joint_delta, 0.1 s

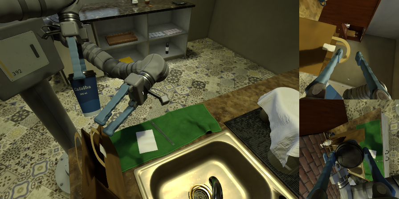R joints 122 1 -94 97 -144 146 163, 471 10 389, 44 -44 -78, -59 52 -62, 92. L joints 61 3 -20 62 -115 98 2, 652 -85 353, -6 -98 -18, -1 -18 98, 45. Camera 889 -241 684, -38 62 -69, 86 51 -2

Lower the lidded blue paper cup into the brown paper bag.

R554488478511501518487488 L484499499534497494523500
